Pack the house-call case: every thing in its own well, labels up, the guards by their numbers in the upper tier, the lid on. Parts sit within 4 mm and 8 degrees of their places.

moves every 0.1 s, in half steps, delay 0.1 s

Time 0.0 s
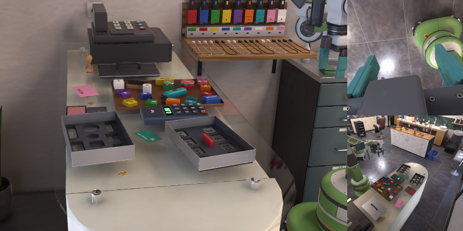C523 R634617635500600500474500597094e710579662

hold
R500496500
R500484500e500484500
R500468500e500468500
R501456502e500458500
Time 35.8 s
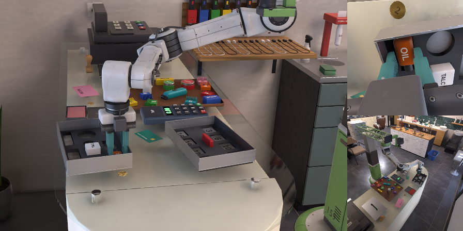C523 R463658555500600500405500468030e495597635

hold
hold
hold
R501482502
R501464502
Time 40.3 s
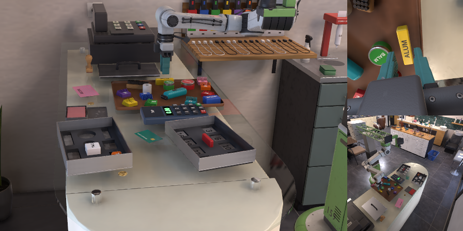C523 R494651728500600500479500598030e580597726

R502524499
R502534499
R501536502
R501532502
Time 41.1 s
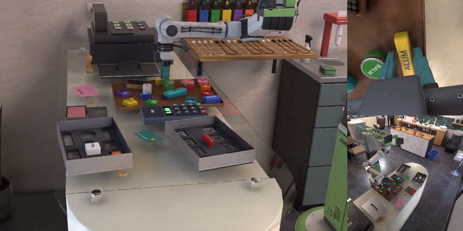C523 R494660728500600500479500598030e580602724

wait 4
R500500500500500500496
hold
hold
R500482500
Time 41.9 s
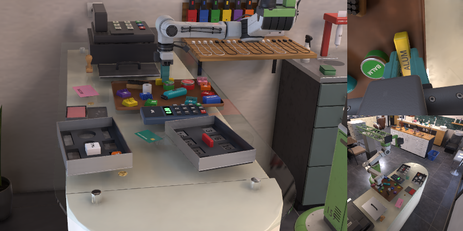C523 R494660728500600500479500598020e580602724

R500462500
R500442500
R500434496e499466512
R495442482500506500500e494468510
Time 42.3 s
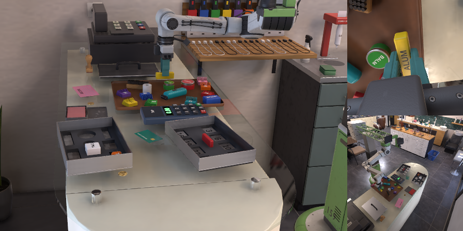C523 R494652728500600500479500598020e580599725

R486460460500512500500
R473480421500524500500
R462494389500536500500e451500496
R457500372500540500500e437488496
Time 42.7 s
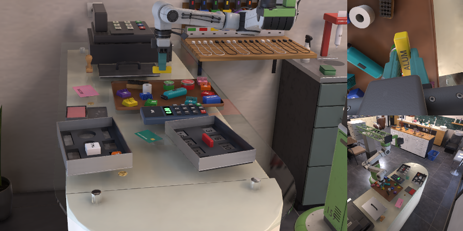C523 R490644716500600500492500600020e577596726

R457500372500542500500e427496490
R459500371498542501500e423510481
R458500369498542501500e416492480
R457498372498542501500e409484475
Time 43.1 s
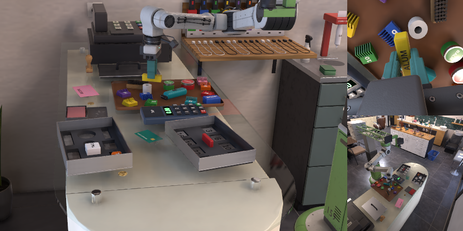C523 R481645688500600500522500598020e562595724

R457498372500542500500e405500463
R459500371500542500500e403516451
R456500370498542501500e406518443
R457498372498542501500e406512435
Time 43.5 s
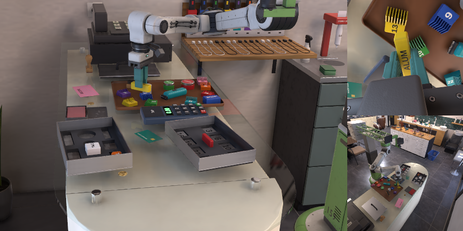C523 R472645661500600501550499587020e541595716

R457498372500542500500e404482435
R457500372500542500500e405476427
R457498372498540501500e413490417
R457498372498540501500e421504406
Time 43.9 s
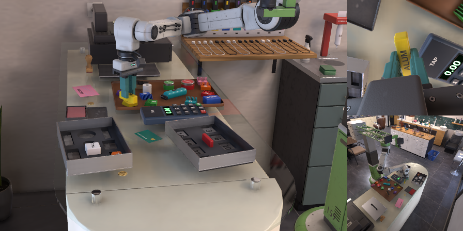C523 R463645634501600501574499568020e520593701

R457498372499542503500e429506399
R457500372501542502500e433502391
R460500377500540500500e442498390
R470498405498530501500e463498418
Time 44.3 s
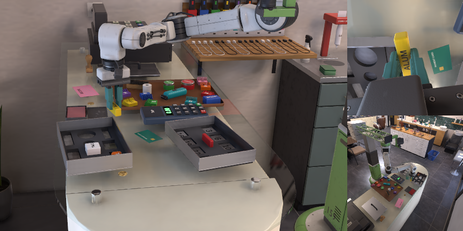C523 R454645606501600501590499543020e504593679

R480500443498520501500e480502447
R490514476e493504477
R496530493
R498532501
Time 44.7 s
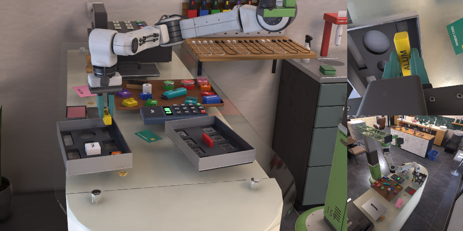C523 R450647595501600500595499531020e499593666

R501526502
R501516502
R501506502501500502500
hold
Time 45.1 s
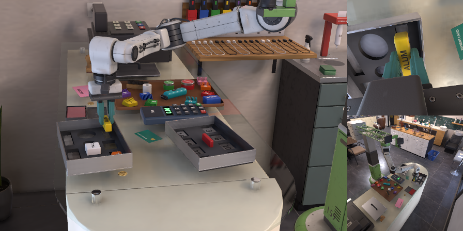C523 R450652595500600500595500531020e499596666

hold
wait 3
R501498502
hold
hold
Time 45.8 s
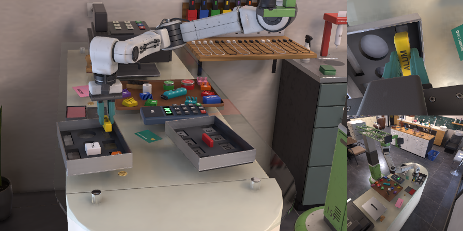C523 R450652596500600500595500531020e500597666

R500498500
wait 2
R500510500
R499522503
R501530502
R500532500
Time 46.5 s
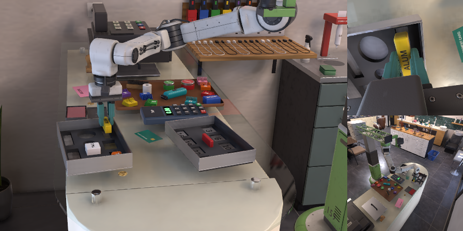C523 R450654596500600500595500531020e500598666

R500526500
R500520500500500500510
R500508500500500500506
R500502500
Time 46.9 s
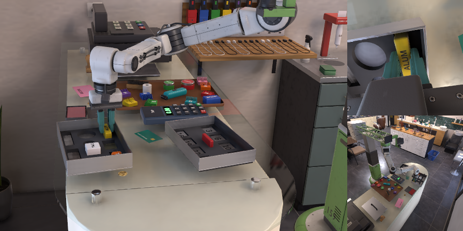C523 R450660596500600500595500531020e501601665

hold
hold
hold
hold
hold
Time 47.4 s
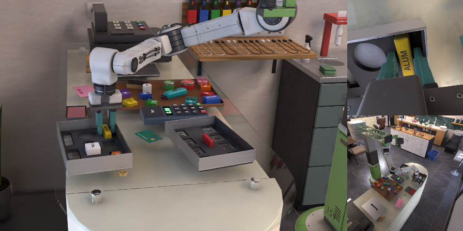C523 R450660596500600500595500531029e501601665

hold
hold
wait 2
R500482500
R500462500e494478505
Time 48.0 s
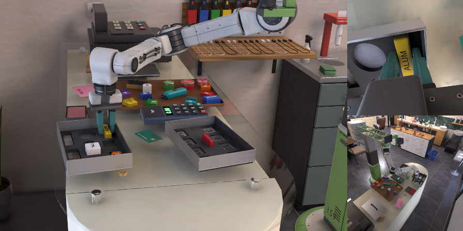C523 R450660596500600500595500531026e501601665

R500444500e489466505
R504442503500500500540e491466509
R510460515500500500540e501482520
R521484537500500500540
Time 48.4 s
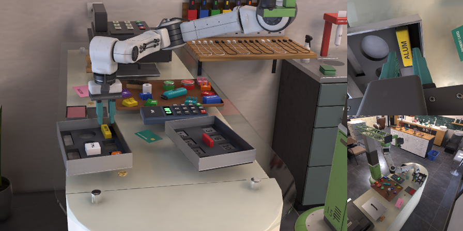C523 R450650596500600500595500532026e499595667

R539498572499498498540
R558500605499496498535e557516603
R566500621e572512614
R568500620500498500500e581508609
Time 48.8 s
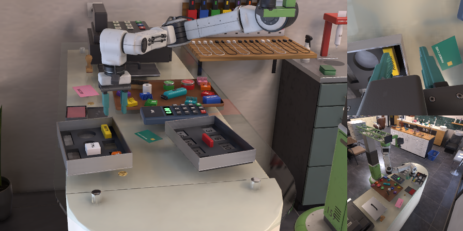C523 R458648610500600500594500533051e506597681

R568500620500496500500
R569500622
R567500623502496499500
R567500623e608496580
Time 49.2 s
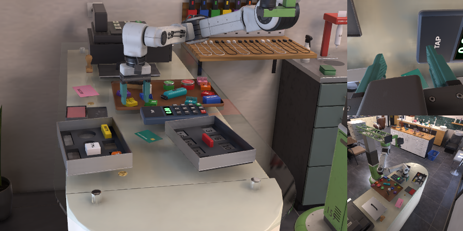C523 R472648636499600499594501535068e525599703

R569500622501496497500e616492573
R569500622e620488564
R566500621e624488554
R566500621502496499500e626486544
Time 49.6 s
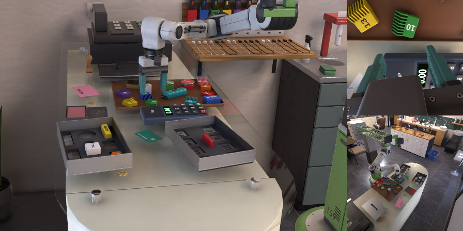C523 R486648661500600500593500537068e550599719

R568500620e625484533
R568500620500496500500e624482522
R566500621e619480513
R565500619500496500500e610478504
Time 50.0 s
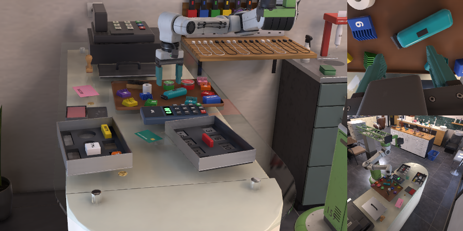C523 R500648687499600500592501539068e577595726

R565500619
R564500616502498499500
R549510587502498499500
R530518554
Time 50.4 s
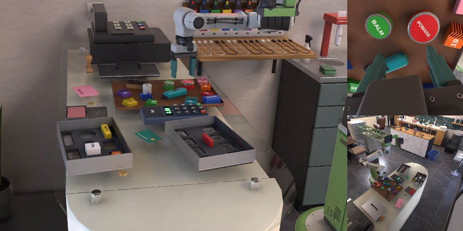C523 R514648712499600500591501541068e599592726

R514514524
R504504507
hold
hold
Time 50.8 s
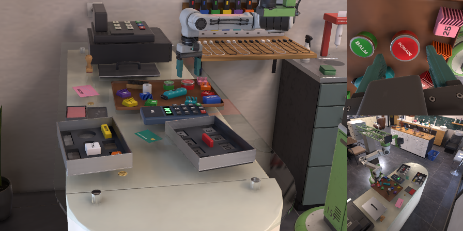C523 R518651719500600500591500542068e604592725

hold
R500512500
R500524500
R500534500
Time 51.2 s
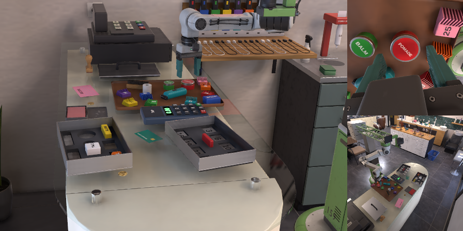C523 R518652719500600500591500542068e604592725

R500536500
R500530500
R500520500500500500481e500504500
R502510499
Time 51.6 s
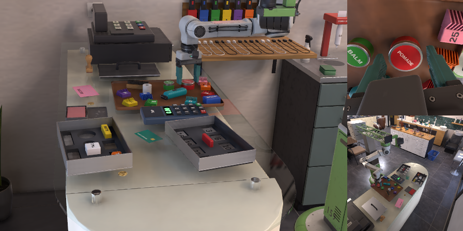C523 R518659719500600500591500542068e604597723

hold
hold
hold
hold
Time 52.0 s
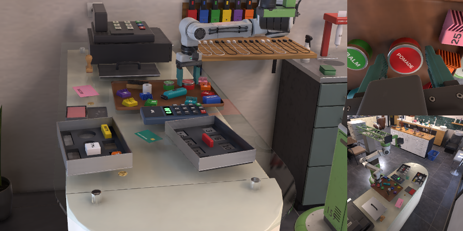C523 R518660719500600500591500542060e604596724

hold
hold
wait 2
R500482500
R497462499500498500500
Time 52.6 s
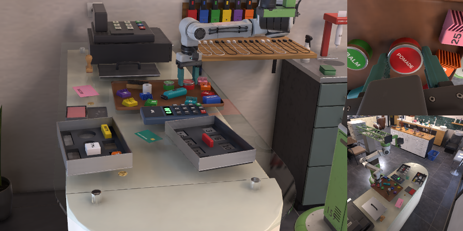C523 R518660719500600500591500542055e604596724

R490442485500490500500
R476434461500478500500
R450442424500458500500
R430460394499440498500e402474519
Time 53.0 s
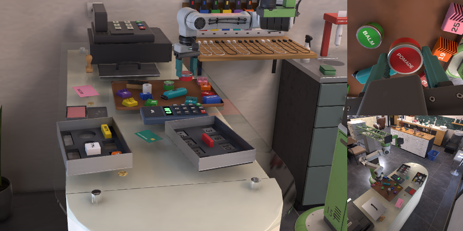C523 R514648714500600501585500552055e601591726

R419482377499432498500e378482513
R419494375500430500500e370492501
R419498375498430501500e367498489
R419498375498430501500e363496478
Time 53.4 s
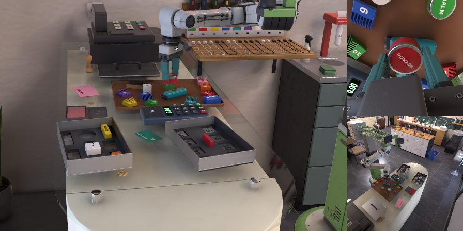C523 R498644688500600501550499587055e577587728

R419500375498430501500e362494467
R418500375500430500500
R419500377501430502500
R419498377499430503500
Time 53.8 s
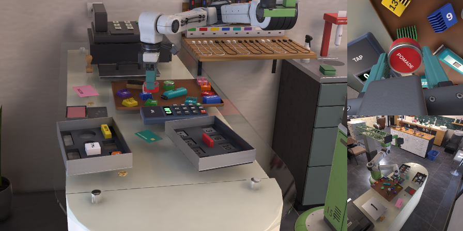C523 R480644662501600500501500600055e548586721

R419498377498430501500
R419498375500430500500e382484410
R419498375500430500500e391482401
R419498377499430503500e403484394
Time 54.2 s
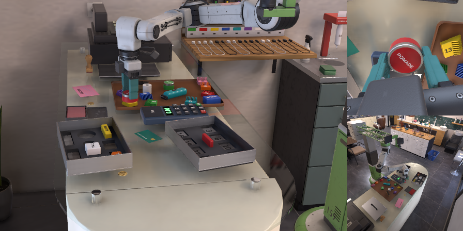C523 R463644636501600501451500587055e521584704

R418498378499430503500e412484385
R418498378499430503500
R418498378498432501500
R422498383498434501500
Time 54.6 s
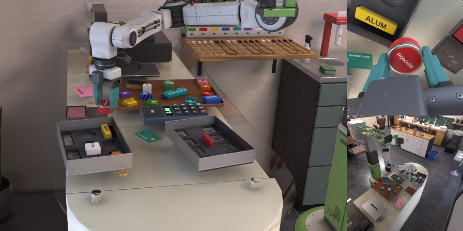C523 R446644609501600500414500551055e502581680

R441498411501450502500
R461502446501468502500
R480514479499486503500e493502470
R493528495e501510493
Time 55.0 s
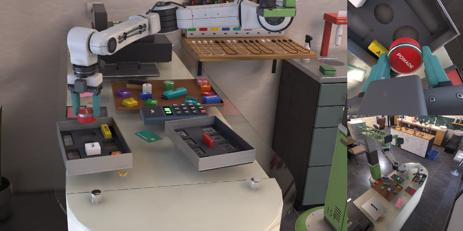C523 R435645592501600500402500521055e493580657

R499532503e503516501
R501528502500500500500e502514499
R501516502
hold
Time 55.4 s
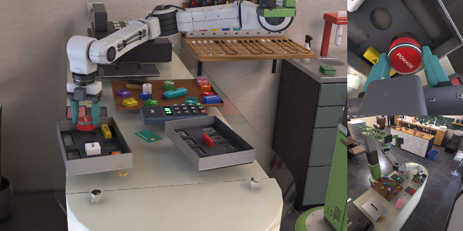C523 R435651592500600500402500520055e493583655

hold
hold
R500508500
R500520500500502500500
R500530500
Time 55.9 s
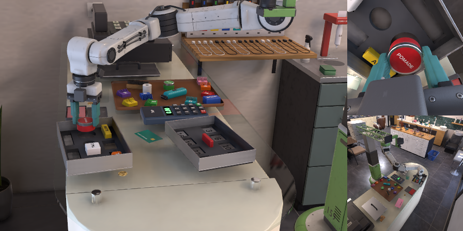C523 R435652592500600500402500520055e493584655

R501532502
R502526499
R502518499500500500510
R500508500500500500507
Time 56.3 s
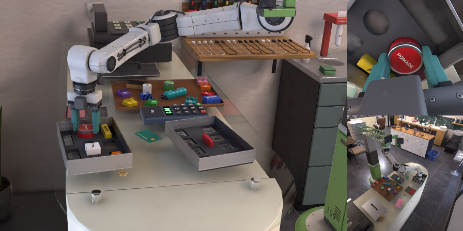C523 R435659593500600500402500521055e494587654

hold
hold
hold
hold
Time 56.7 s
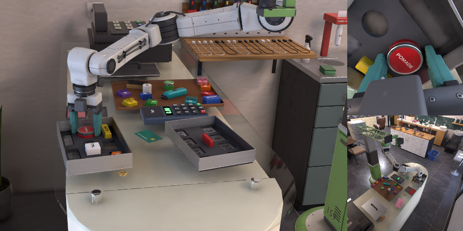C523 R435660592500600500402500521062e494588654

hold
hold
R500482500
R500462500
R500446500e495466507
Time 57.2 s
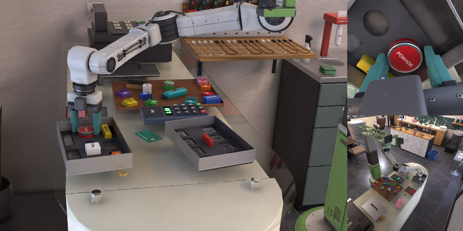C523 R435657593500600500402500521062e494588654

R502442504500500500476
R507460519500506500500
R512484541500516500500
R520498579500530500500
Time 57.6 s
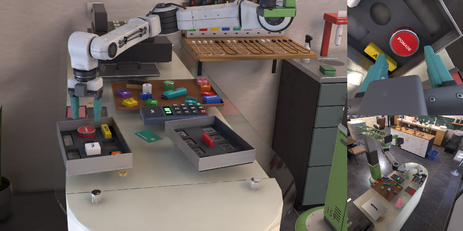C523 R436648595500600500403500524062e494582657

R530500612500542500500e535504603
R535500630499548498500e547502615
R536500632499548498500e556506610
R538500631501548497500e561506601
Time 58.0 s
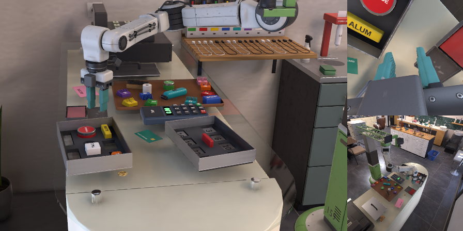C523 R442648619500600500415500552038e501582677

R538500631502548499500e567504596
R535500630500548500500e570502588
R535500630500548500500e576504583
R536500632499548498500e576502574
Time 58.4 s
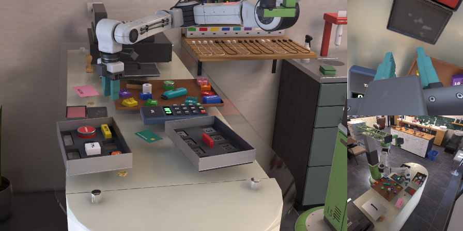C523 R449648646499600500438500579038e515584698

R536500632499548498500
R536498632502548499500
R537498629502548499500e576500551
R535500630500548500500e575500545
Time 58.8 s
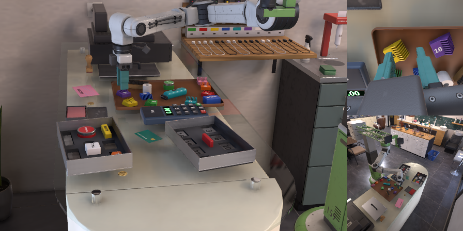C523 R457648674500600500470500595038e531585713

R535500630500548500500e572496540
R535500630500548500500
R535500626502546499500
R527510596502534499500
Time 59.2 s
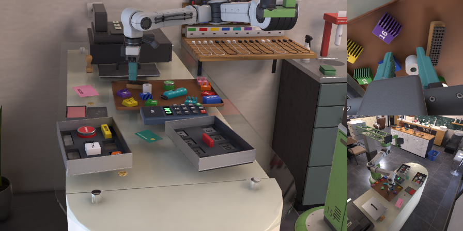C523 R464648702500600500505500600038e547584721

R517518559500522500500
R506514526500510500500
hold
hold
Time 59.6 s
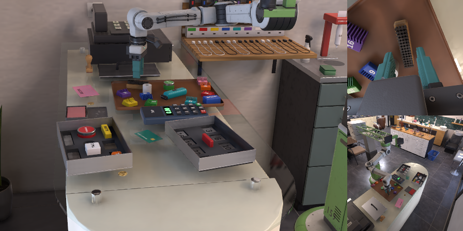C523 R467651713500600500519500598038e553587723

hold
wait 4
R499500498
hold
hold
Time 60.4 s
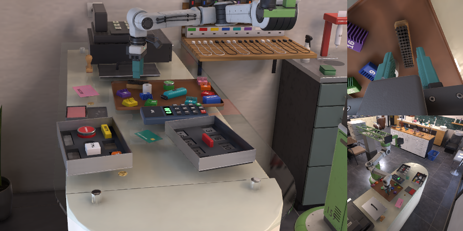C523 R467651713500600500519500598038e553587723

hold
R503512501
R503524501e499506498
R500532500
R498534501
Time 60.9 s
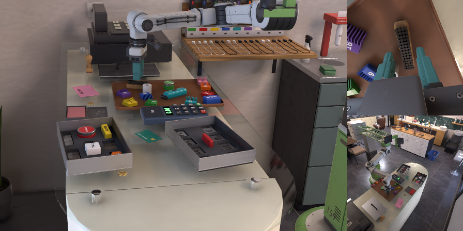C523 R467653713500600500519500598038e553588723

R500532500
R500520500500502500482
hold
R502502499500500500500
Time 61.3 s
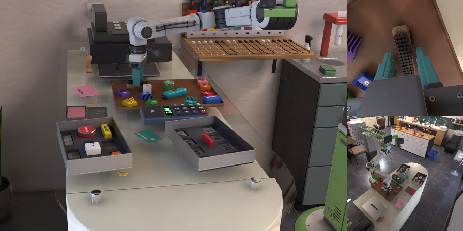C523 R467660713500600500519500598038e552591722

hold
hold
hold
hold
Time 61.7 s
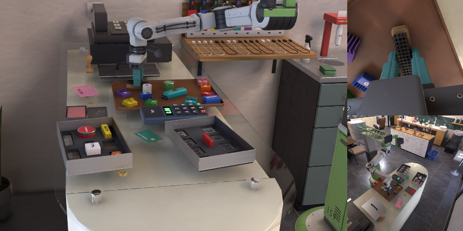C523 R467660713500600500519500598023e552591722

R500500500500500500496
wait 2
R500482500
R500462500
R500442500
R499434498e500458509
